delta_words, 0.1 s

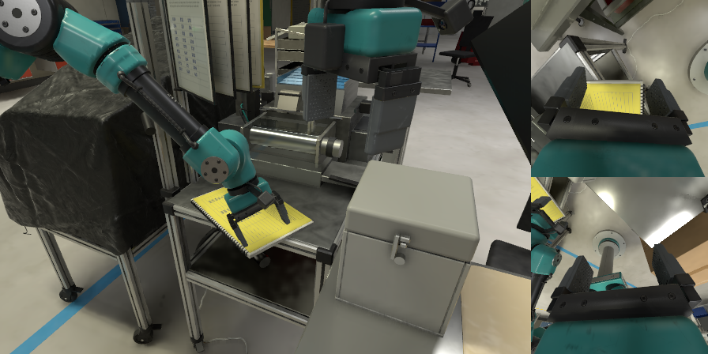R 83 112 319, 0 100 0, 44 0 -90, 94. L -12 445 574, 38 91 -16, -89 31 -34, 94. Camera 517, -1 48 88, 100 2 0

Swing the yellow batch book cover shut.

R right 0 L left 21 down 6 near 15 tipaway 1 cw 9 tipright 2
